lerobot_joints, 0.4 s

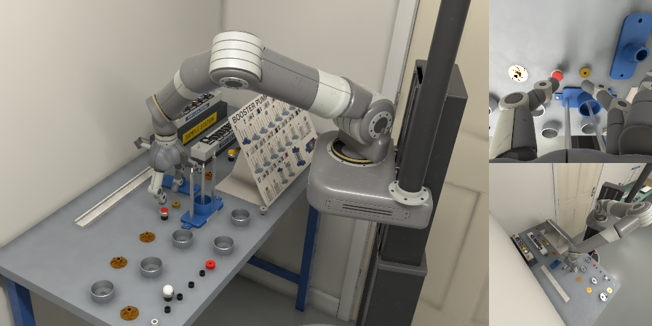R joints -41 59 -55 111 49 56 44, 560 -29 939, -1 -5 -100, -30 -95 5, 38, tips 0 -32 176, 30 122 159, 0 29 178, -30 125 157. Torso joints 893. Base. Camera 139 1292 1903, 13 -84 -53, -98 -19 6
{"j1.pos": -41.4, "j2.pos": 59.1, "j3.pos": -54.7, "j4.pos": 111.0, "j5.pos": 48.7, "j6.pos": 55.6, "j7.pos": 43.7, "grip.pos": 25, "thumb_x.pos": 0.0, "thumb_y.pos": -32.1, "thumb_z.pos": 175.8, "index_x.pos": 30.3, "index_y.pos": 122.4, "index_z.pos": 159.1, "middle_x.pos": 0.0, "middle_y.pos": 29.4, "middle_z.pos": 177.9, "ring_x.pos": -30.3, "ring_y.pos": 125.0, "ring_z.pos": 156.8, "t1.pos": 893.2, "forward.pos": 0.0, "left.pos": 0.0, "turn_left.pos": 0.0}

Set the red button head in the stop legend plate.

{"j1.pos": -42.9, "j2.pos": 60.7, "j3.pos": -53.6, "j4.pos": 109.8, "j5.pos": 50.1, "j6.pos": 55.7, "j7.pos": 47.2, "grip.pos": 25, "thumb_x.pos": 0.0, "thumb_y.pos": -32.2, "thumb_z.pos": 175.8, "index_x.pos": 30.3, "index_y.pos": 125.6, "index_z.pos": 155.9, "middle_x.pos": 0.0, "middle_y.pos": 30.0, "middle_z.pos": 178.0, "ring_x.pos": -30.3, "ring_y.pos": 124.9, "ring_z.pos": 156.9, "t1.pos": 893.2, "forward.pos": -0.1, "left.pos": 0.0, "turn_left.pos": 0.0}
